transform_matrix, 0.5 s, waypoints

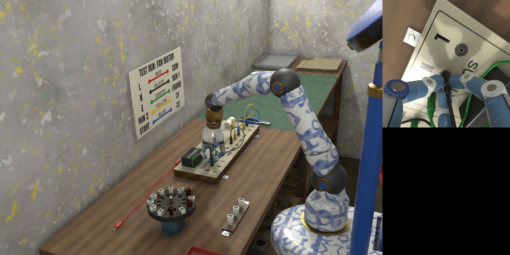R 530 -122 63, 9 0 -100, 100 -2 9, 8, tips 0 -12 144, 11 6 145, -10 4 144. Base. Camera -85 1209 866, 42 -81 -41, -90 -44 -6
matrix: 0.016 0.996 0.087 0.530 1.000 -0.016 0.000 -0.122 0.001 0.087 -0.996 0.063; gripper: 0.008; thumb: 0.000 -0.012 0.144; index: 0.011 0.006 0.145; middle: -0.010 0.004 0.144
base: 0.000 0.000 0.000

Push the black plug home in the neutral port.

matrix: 0.019 0.964 0.265 0.509 1.000 -0.019 -0.001 -0.121 0.004 0.265 -0.964 0.096; gripper: 0.028; thumb: 0.000 -0.021 0.147; index: 0.018 0.011 0.146; middle: -0.021 0.014 0.147
